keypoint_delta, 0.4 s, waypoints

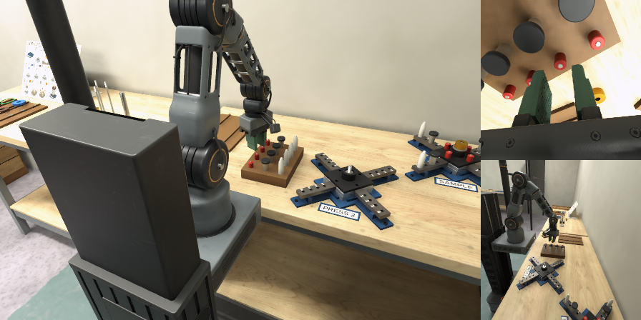R 28 511 890, -1 100 -1, -75 -1 -66, 26. Base. Camera 1465, -3 54 84, 100 5 0

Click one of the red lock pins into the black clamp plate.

R501539500500501501501501500 B500500500
